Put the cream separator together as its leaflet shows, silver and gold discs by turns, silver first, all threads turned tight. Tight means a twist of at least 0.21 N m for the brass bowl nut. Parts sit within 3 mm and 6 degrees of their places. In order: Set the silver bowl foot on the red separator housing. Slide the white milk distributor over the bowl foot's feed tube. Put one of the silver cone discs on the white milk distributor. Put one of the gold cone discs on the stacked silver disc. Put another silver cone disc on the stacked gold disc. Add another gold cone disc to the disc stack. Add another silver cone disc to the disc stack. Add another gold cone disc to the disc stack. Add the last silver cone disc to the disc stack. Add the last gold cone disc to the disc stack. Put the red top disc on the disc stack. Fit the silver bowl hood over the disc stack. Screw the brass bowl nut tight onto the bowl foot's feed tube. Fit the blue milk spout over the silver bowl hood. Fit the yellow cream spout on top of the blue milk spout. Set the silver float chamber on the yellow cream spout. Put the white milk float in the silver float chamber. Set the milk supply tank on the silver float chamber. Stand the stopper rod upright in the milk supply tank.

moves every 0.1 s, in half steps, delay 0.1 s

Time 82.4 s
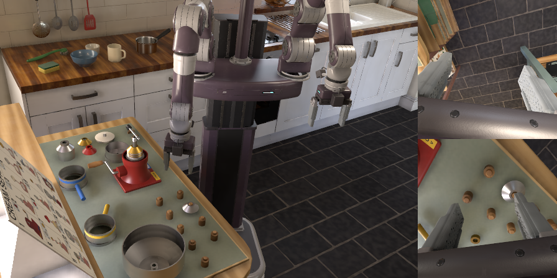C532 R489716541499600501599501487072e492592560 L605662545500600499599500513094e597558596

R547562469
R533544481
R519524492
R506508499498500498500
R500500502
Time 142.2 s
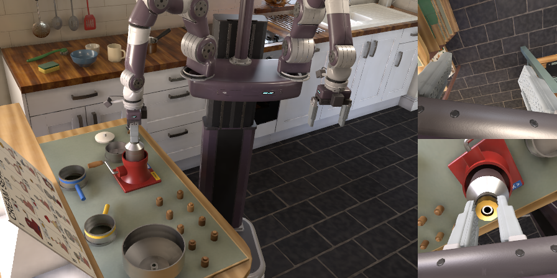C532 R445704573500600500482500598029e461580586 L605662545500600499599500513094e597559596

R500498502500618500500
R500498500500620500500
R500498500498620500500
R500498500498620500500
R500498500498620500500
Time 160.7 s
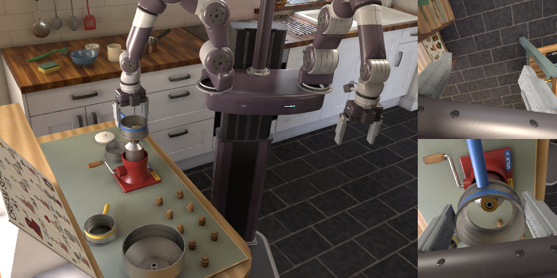C532 R442691577500600500585500553091e473571585 L621662520500600499599500513094e613558571

R502556500
R500548500
R502526502
R502506502
hold
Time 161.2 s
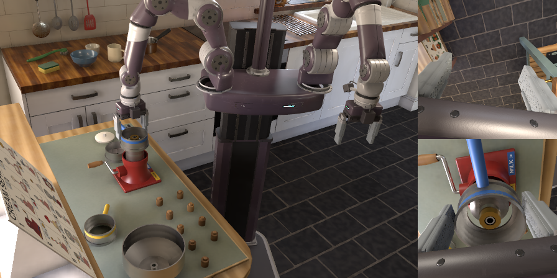C532 R442703577500600500583500555091e465580583 L621662520500600499599500513094e613558571

hold
hold
hold
R502498500
hold
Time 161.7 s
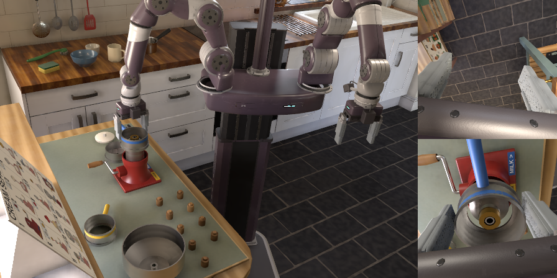C532 R442703577500600500583500555091e465580583 L621662520500600499599500513094e613558571

hold
hold
R500520502501500496500
R498542502500500492500
R496550501502500489500
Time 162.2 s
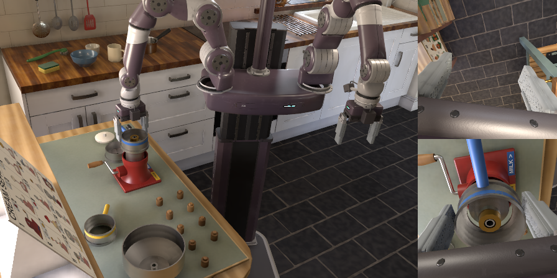C532 R442706577503600501583497555091e464581582 L621662521500600499599500513094e613558571

R494542501502500491500
R498526500501500496500
R502512502
R507504503
R509500502
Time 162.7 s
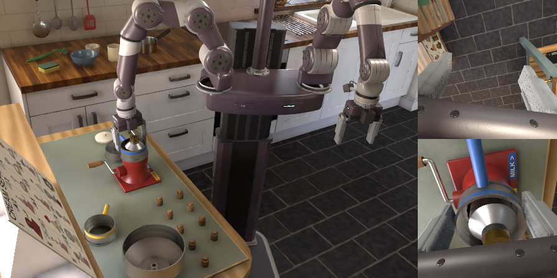C532 R441714577508600502583493555091e457590581 L621662520500600499599500513094e613558571

R507500503498500502500
R507502503499500504500
R507502503498500509500
R506500501498500511500
hold
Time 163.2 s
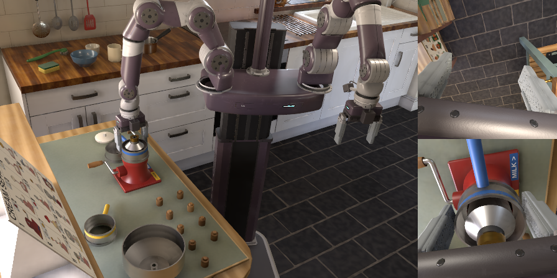C532 R442716577502600500584498555091e458590581 L621662520500600499599500513094e613558571

hold
hold
R502500502498500500500
R502502502498500500510
hold
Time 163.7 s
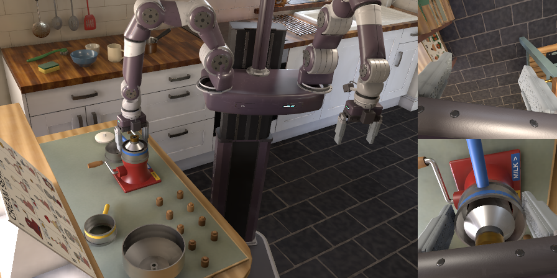C532 R442716577500600499584500555092e458590581 L621662520500600499599500513094e613558571

hold
hold
R494496511
R490486519
R492452510
R494418493500502500500
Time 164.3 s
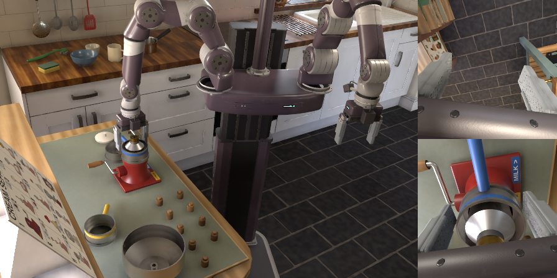C532 R441715579500600499584500555094e458590583 L621662520500600499599500513094e613558571

R495406466502504500500
R491414439502506500500
R485448411500506500500
R481484392498506500500
R477514386498508498500
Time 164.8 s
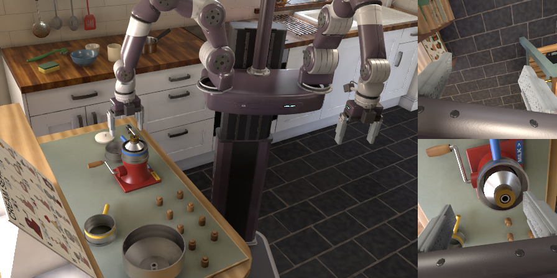C532 R438695567500600500586500551094e468576578 L621662521500600499599500513094e613558571

R478532388500508498500
R480544390498508500500
R483550393498508500500
R484554397498508500500
R484556397496508501500
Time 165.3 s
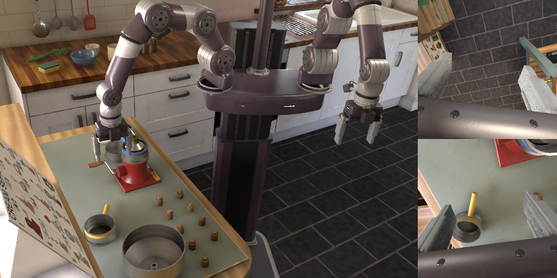C532 R432704538501600501589499545094e464588559 L621662520500600499599500513094e613558571

R482558398496506501500
R483556401498506502500
R485550413498506502500
R488540427
R492528442496502501500
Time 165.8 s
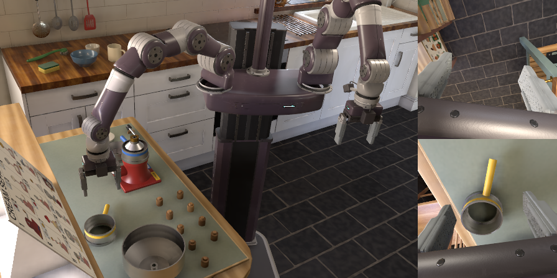C532 R427719512501600501592499539094e461610544 L621662520500600499599500513094e613558571

R495518460
R498508480
R501502494
hold
hold
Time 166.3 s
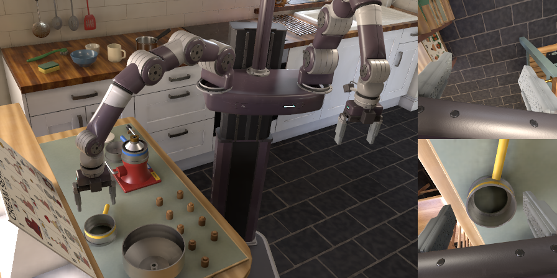C532 R425724502500600500592500539094e461619539 L621662520500600499599500513094e613558572

R503524503
R503550503500502500500
R502564502
R504562499500502502500
R507546492
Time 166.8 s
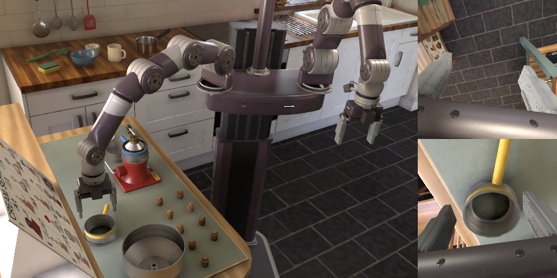C532 R425733502501600500593499538094e460628539 L621662520500600499599500513094e613558571

R509528486
R508512490498500500500
hold
hold
R500498502500500500460
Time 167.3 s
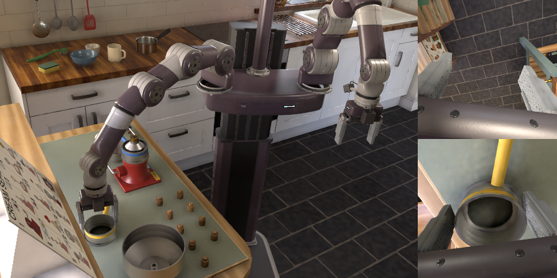C532 R427741500500600500593500537094e461636537 L621662520500600499599500513094e613558571

R500498502500500500460
R502498502500500500490
R502498502500500500490
R502498502500500500490
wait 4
R503484503
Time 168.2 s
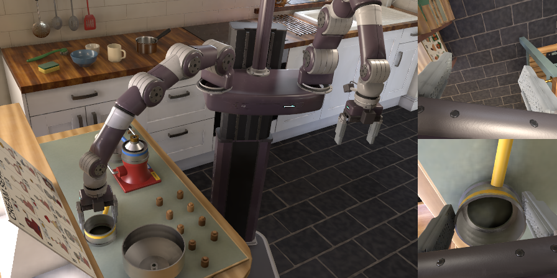C532 R427741500500600500593500537091e461636537 L621662520500600499599500513094e613558571

R503466503500502500500
R504434507500508500500
R506408519500520500500
R513394542500544500500
R522394563500568498500
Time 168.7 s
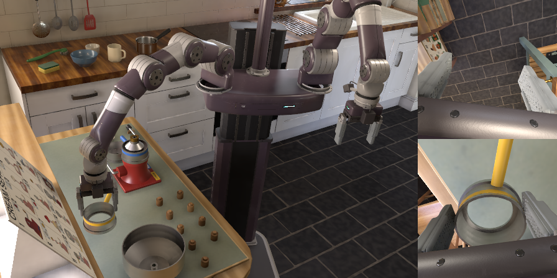C532 R427726502499600499596501526091e462622538 L621662520500600499599500513094e613558571

R526404574500586498500
R527416578502594498500
R527428578502598498500
R525434576502600498500
R525440576500600498500
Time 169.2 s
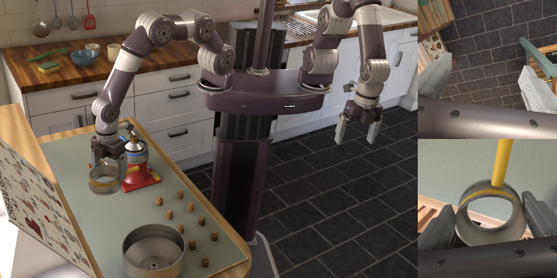C532 R434704521499600499585500447091e466594550 L621662520500600499599500513094e613558571

R527444578500598498500
R528448582500598498500
R529452588502600498500
R533460595502598498500
R534468601500598498500
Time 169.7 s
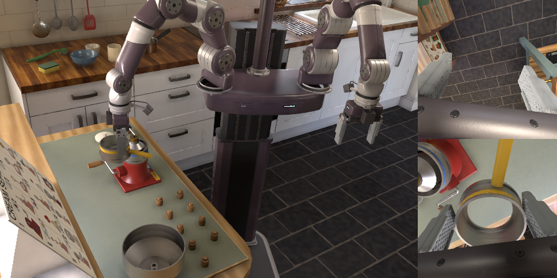C532 R441690542499600500510500401091e473577564 L621662520500600499599500513094e613558571

R536486609500590498500
R536506611502580498500
R529532588502556500500
R518550555502532500500
R510548527502514500500
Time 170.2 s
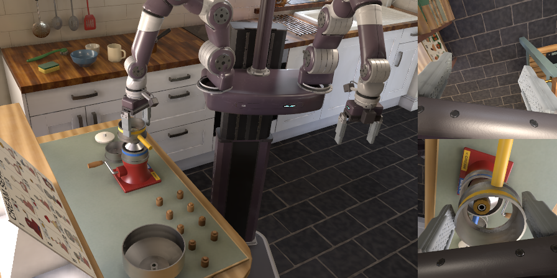C532 R449692567500600499446499416091e477571578 L621662521500600499599500513094e613558571

R502536510
R503520503
R502504502
hold
hold
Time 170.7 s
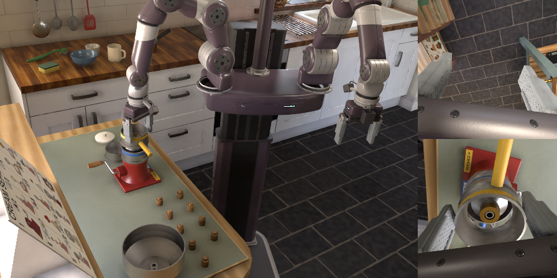C532 R450699569500600500442500418091e472576578 L621662520500600499599500513094e613558571

R500502502498512500500
R500508500498520500500
R502516502497514507500
R507520503496504511500
R507516505496500509500
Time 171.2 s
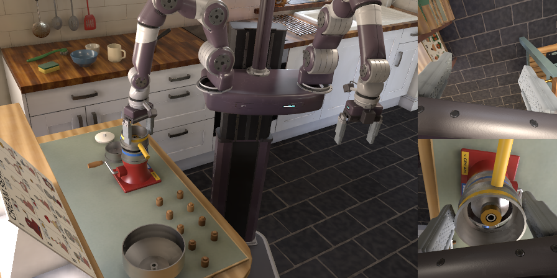C532 R450702569497600499435497424091e471577578 L621662520500600499599500513094e613558571

R505510503
R498504500
R496502499
R496502499502500498500
R498502500503500495500
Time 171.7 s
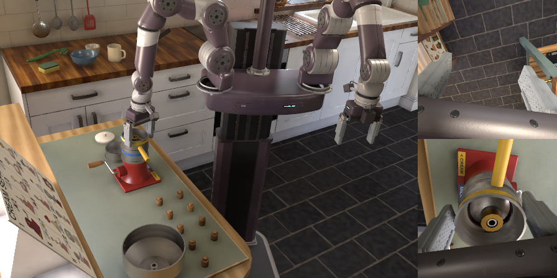C532 R450704569495600497435494424091e470579577 L621662520500600499599500513094e613558571

R500502500503500493500
R500500502503500493500
R500500502
hold
hold
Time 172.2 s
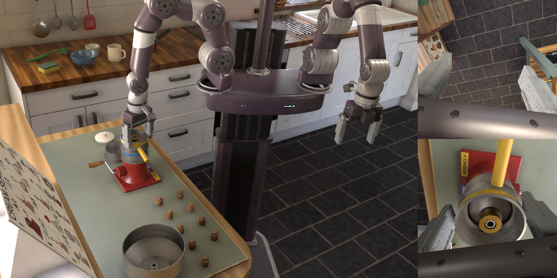C532 R449705569500600500435500424091e468581576 L621662520500600499599500513094e613558571

R502500502
R504502501500500500510
hold
R502500502
hold
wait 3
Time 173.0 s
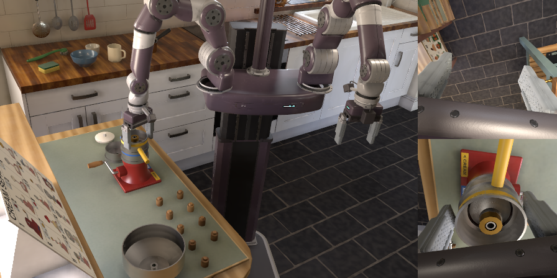C532 R450706569500600500435500424094e468581576 L621662520500600499599500513094e613558571

R511496495
R516486490
R505454497
R488424513500502500460
R461416535500506500460
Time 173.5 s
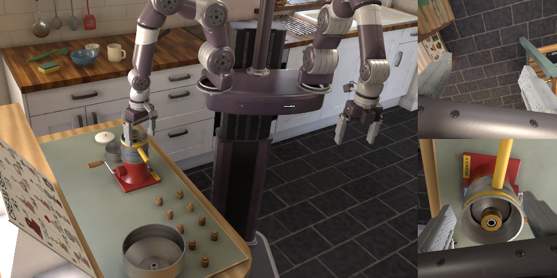C532 R451699568499600500435500424093e471577576 L621662520500600499599500513094e613558571

R437426557500510498460
R419446569500512498470
R410468575500514500500
R410502575502516500500
R413532572502516500500
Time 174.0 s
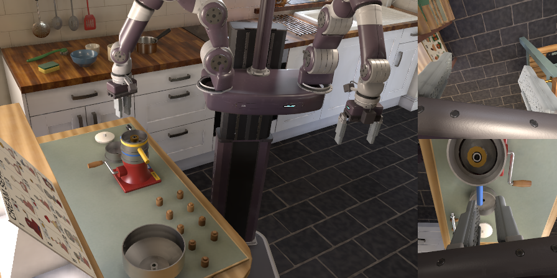C532 R432685583500600499427499431024e472570588 L621662521500600499599500513094e613558571

R425564561502516502500
R441588550502516502500
R459604538500514502500
R473610526501512504500
R483602516501510504500
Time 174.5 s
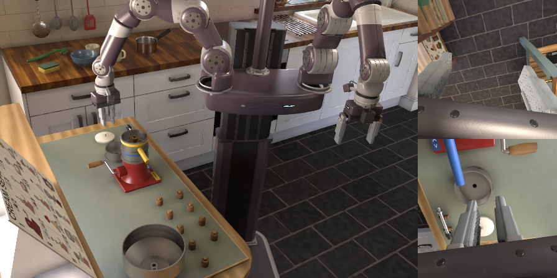C532 R416706596501600499419500442024e454588595 L621662521500600499599500513094e613558571

R492592508500508502500
R497572505500506502500
R501552504
R502526502
R502508502
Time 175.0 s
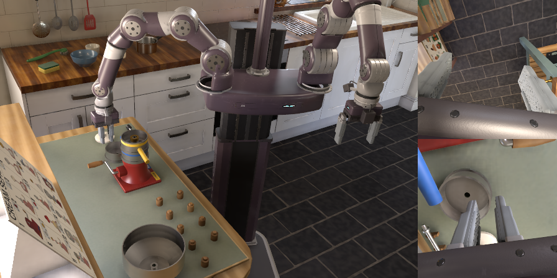C532 R414726598501600499415500447024e445606597 L621662521500600499599500513094e613558571

hold
hold
R497522505
R494546510
R494556510502500502500
R496554509
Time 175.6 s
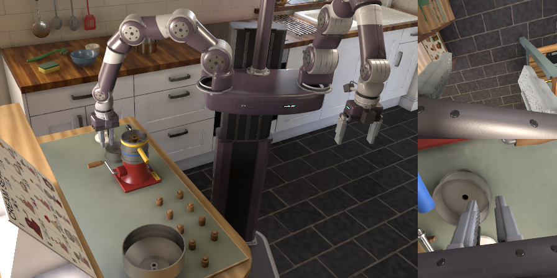C532 R413732599500600499416500446024e443612598 L621662521500600499599500513094e613558571

R501544504
R502534502
R502518500
hold
hold
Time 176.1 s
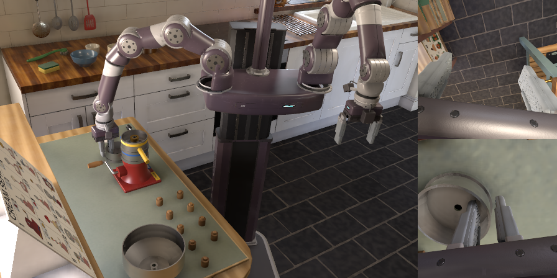C532 R412743600500600500416500447024e441622598 L621662521500600499599500513094e613558571

R502498502500500500476
hold
hold
hold
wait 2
R502484500
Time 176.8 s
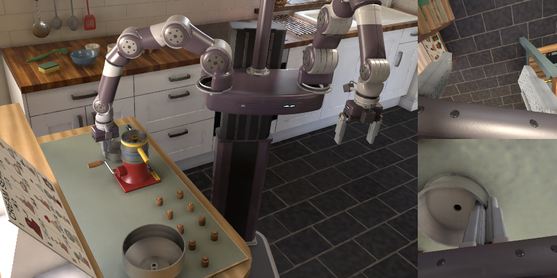C532 R412743600500600501415500447005e441622598 L621662521500600499599500513094e613558571

R499472504
R484478522
R471484537
R477454527500494500500
R496416509500482500500
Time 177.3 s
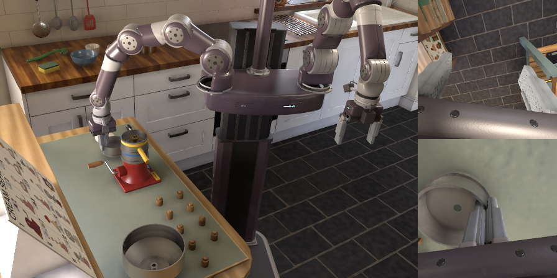C532 R408738605500600500416500446005e441620601 L621662521500600499599500513094e613558571

R511392495500456500500
R525386484502432500500
R538394475502418498500
R545408470502410498500
R552424464502406498500
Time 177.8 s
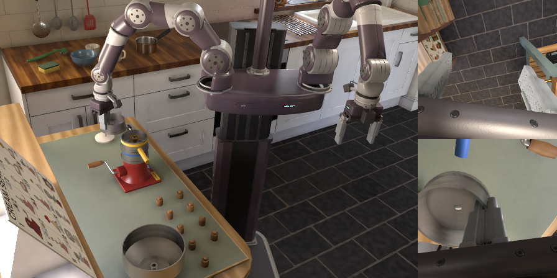C532 R413711601499600500455500411005e449596599 L621662521500600499599500513094e613558571

R559436459502406498500
R564448455502406498500
R567456453500404498500
R573464451499406496500
R577470448502406498500
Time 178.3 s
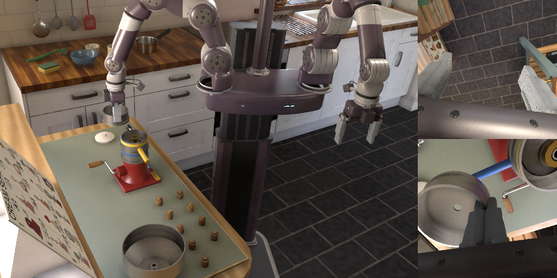C532 R428696590499600500540501408005e462579592 L621662521500600499599500513094e613558571

R584476443502406498500
R587480438500410498500
R583486441500424498500
R577492448500440498500
R559496461500460498500
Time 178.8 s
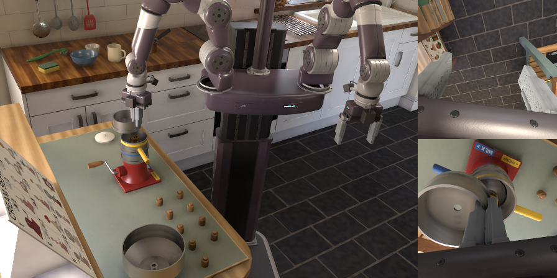C532 R449691575499600501593501462005e475570583 L621662520500600499599500513094e613558571

R541498473498476498500
R524500487
R509500496500496500500
R502498502
hold
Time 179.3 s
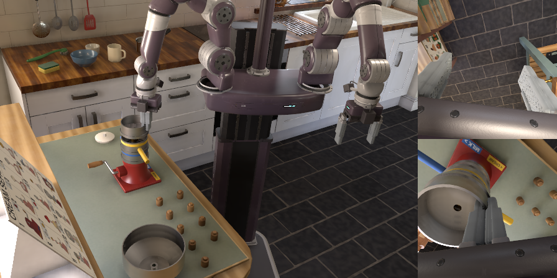C532 R456691570500600500597500478005e480569580 L621662520500600499599500513094e613558571

R502500502
R502516502
R500532502498500500500
R500528500
R500516502
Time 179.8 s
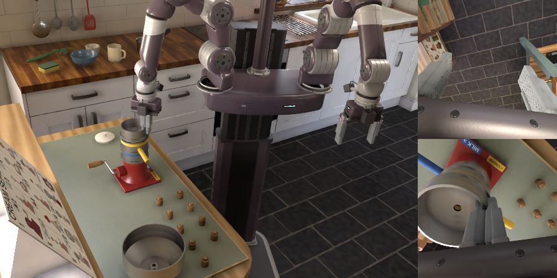C532 R457696570500600500597500478005e478571579 L621662520500600499599500513094e613558571

R500504502
R502502502
R498502502
R497502503
R498504502
